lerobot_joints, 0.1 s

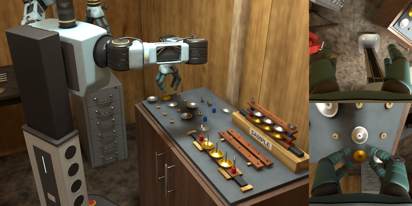R joints 87 46 -100 104 -95 79 89, 458 -173 99, -1 -1 -100, -87 50 0, 40, tips 19 -28 131, 19 29 131, -19 28 131, -19 -28 131. L joints 113 54 -84 121 -65 103 -19, 362 173 332, 0 0 -100, 0 -100 0, 112, tips 19 66 131, 19 -66 131, -19 -66 131, -19 66 131. Torso joints 710. Base. Camera -776 -1010 831, 70 53 -48, 59 -81 -2
{"right_j1.pos": 87.1, "right_j2.pos": 45.6, "right_j3.pos": -100.1, "right_j4.pos": 104.2, "right_j5.pos": -94.9, "right_j6.pos": 79.3, "right_j7.pos": 89.3, "right_grip.pos": 36, "right_thumb_x.pos": 18.8, "right_thumb_y.pos": -27.9, "right_thumb_z.pos": 131.1, "right_index_x.pos": 18.6, "right_index_y.pos": 28.5, "right_index_z.pos": 131.0, "right_middle_x.pos": -18.6, "right_middle_y.pos": 28.1, "right_middle_z.pos": 130.8, "right_ring_x.pos": -18.6, "right_ring_y.pos": -28.1, "right_ring_z.pos": 131.0, "left_j1.pos": 112.9, "left_j2.pos": 54.0, "left_j3.pos": -84.4, "left_j4.pos": 121.3, "left_j5.pos": -65.5, "left_j6.pos": 103.2, "left_j7.pos": -19.1, "left_grip.pos": 100, "left_thumb_x.pos": 18.6, "left_thumb_y.pos": 66.1, "left_thumb_z.pos": 131.0, "left_index_x.pos": 18.6, "left_index_y.pos": -66.1, "left_index_z.pos": 131.0, "left_middle_x.pos": -18.6, "left_middle_y.pos": -66.1, "left_middle_z.pos": 131.0, "left_ring_x.pos": -18.6, "left_ring_y.pos": 66.1, "left_ring_z.pos": 131.0, "t1.pos": 710.4, "forward.pos": 0.0, "left.pos": 0.0, "turn_left.pos": 0.0}

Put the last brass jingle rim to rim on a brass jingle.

{"right_j1.pos": 84.6, "right_j2.pos": 38.4, "right_j3.pos": -100.4, "right_j4.pos": 97.2, "right_j5.pos": -96.3, "right_j6.pos": 76.9, "right_j7.pos": 90.0, "right_grip.pos": 36, "right_thumb_x.pos": 18.8, "right_thumb_y.pos": -27.7, "right_thumb_z.pos": 131.0, "right_index_x.pos": 18.6, "right_index_y.pos": 28.9, "right_index_z.pos": 130.9, "right_middle_x.pos": -18.6, "right_middle_y.pos": 28.2, "right_middle_z.pos": 130.9, "right_ring_x.pos": -18.6, "right_ring_y.pos": -28.0, "right_ring_z.pos": 131.1, "left_j1.pos": 113.0, "left_j2.pos": 53.9, "left_j3.pos": -84.3, "left_j4.pos": 121.3, "left_j5.pos": -65.3, "left_j6.pos": 103.2, "left_j7.pos": -19.0, "left_grip.pos": 100, "left_thumb_x.pos": 18.6, "left_thumb_y.pos": 66.1, "left_thumb_z.pos": 131.0, "left_index_x.pos": 18.6, "left_index_y.pos": -66.1, "left_index_z.pos": 131.0, "left_middle_x.pos": -18.6, "left_middle_y.pos": -66.1, "left_middle_z.pos": 131.0, "left_ring_x.pos": -18.6, "left_ring_y.pos": 66.1, "left_ring_z.pos": 131.0, "t1.pos": 710.2, "forward.pos": -0.2, "left.pos": 0.1, "turn_left.pos": 0.0}
